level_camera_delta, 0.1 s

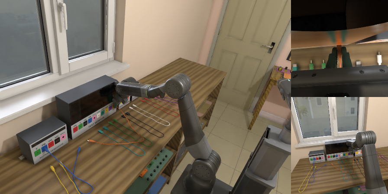R -112 779 1138, -35 91 24, 56 0 83, 10. Base. Camera 851, 6 52 85, 99 -11 0

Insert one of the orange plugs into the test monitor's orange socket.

R500500499500500500511 B500500500
